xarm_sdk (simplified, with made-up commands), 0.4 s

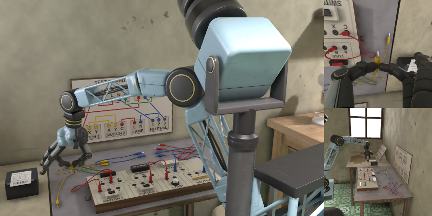R 697 344 957, 14 10 -99, 21 97 12, 4, tips 0 -16 158, 30 103 172, 0 11 160, -30 104 172. Camera -469 645 1519, 82 -51 -27, -53 -85 0
arm.set_servo_cartesian([697.3, 344.1, 956.8, 172.8, 6.5, 166.7])
arm.set_gripper_position(22)
arm.move_thumb(0.0, -15.9, 158.0)
arm.move_index(30.3, 103.3, 172.2)
arm.move_middle(0.0, 11.2, 160.4)
arm.move_ring(-30.3, 103.8, 171.8)

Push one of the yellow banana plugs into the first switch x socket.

arm.set_servo_cartesian([751.1, 281.1, 962.0, 172.5, 26.1, 164.9])
arm.set_gripper_position(0)
arm.move_thumb(0.0, -6.9, 153.0)
arm.move_index(30.3, 96.3, 175.2)
arm.move_middle(0.0, -3.7, 151.4)
arm.move_ring(-30.3, 96.1, 175.3)
